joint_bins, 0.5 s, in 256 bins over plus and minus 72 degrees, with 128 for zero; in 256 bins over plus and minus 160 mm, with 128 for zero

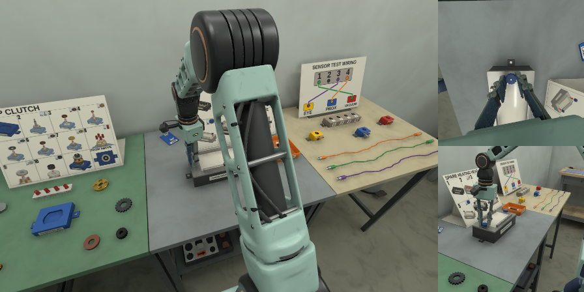R joints -3 32 2 96 -1 52 81, 542 45 96, 0 1 -100, 97 24 0, 27. Torso joints 357. Base. Camera -1 110 649, 71 -22 -67, -30 -95 0

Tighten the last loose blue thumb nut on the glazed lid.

111 129 106 128 144 129 222 33 128 128 128 128
